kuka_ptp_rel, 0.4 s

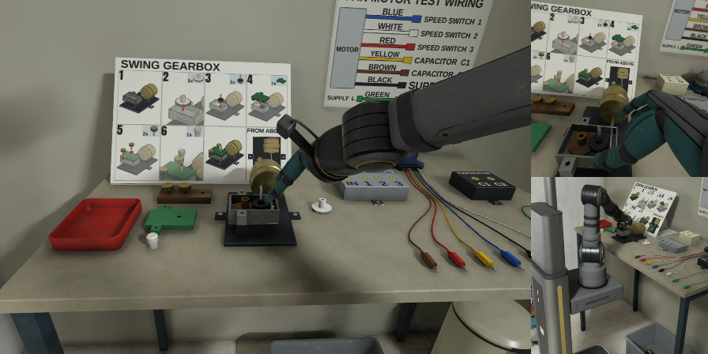R joints -52 -9 -12 129 -67 19 128, 422 262 948, 23 58 -78, 95 -32 3, 42, tips 13 2 105, 13 76 105, 5 36 63. Torso joints 428. Base. Camera -33 319 1179, 90 -8 -42, -7 -100 4

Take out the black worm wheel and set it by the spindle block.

PTP_REL {A1 0.65, A2 3.60, A3 1.54, A4 -1.16, A5 -5.85, A6 -0.58, A7 7.37}
GRIP(18.2)
SET_thumb({thumb_x 0.0, thumb_y 10.1, thumb_z 0.1})
SET_index({index_x -0.3, index_y -11.0, index_z 0.1})
